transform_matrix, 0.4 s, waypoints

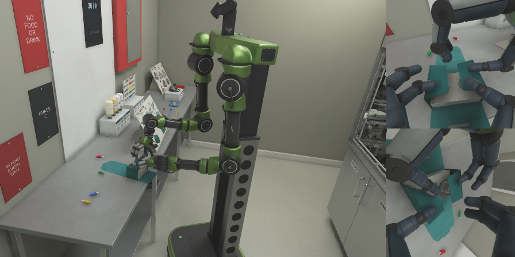R 451 -119 939, 53 44 -73, 49 54 68, 44, tips 0 -31 129, 12 31 130, -12 30 130. L 445 -93 926, 70 -59 -42, -69 -70 -17, 59, tips 0 32 129, 12 -59 139, -12 -30 130. Base. Camera 578 1271 1780, -28 -87 -41, -96 28 7
right matrix: -0.697 0.488 0.526 0.451 0.714 0.544 0.442 -0.119 -0.070 0.683 -0.727 0.939; gripper: 0.044; thumb: 0.000 -0.031 0.129; index: 0.012 0.031 0.130; middle: -0.012 0.030 0.130
left matrix: 0.195 -0.692 0.695 0.445 -0.405 -0.703 -0.585 -0.093 0.893 -0.168 -0.417 0.926; gripper: 0.059; thumb: 0.000 0.032 0.129; index: 0.012 -0.059 0.139; middle: -0.012 -0.030 0.130
base: 0.000 0.000 0.000

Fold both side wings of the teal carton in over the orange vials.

right matrix: -0.696 0.481 0.533 0.452 0.715 0.531 0.454 -0.121 -0.065 0.697 -0.714 0.941; gripper: 0.021; thumb: 0.000 -0.019 0.129; index: 0.012 0.019 0.130; middle: -0.012 0.018 0.130
left matrix: 0.196 -0.693 0.693 0.447 -0.407 -0.701 -0.586 -0.090 0.892 -0.167 -0.420 0.924; gripper: 0.060; index: 0.012 -0.061 0.139
base: 0.000 0.000 -0.001
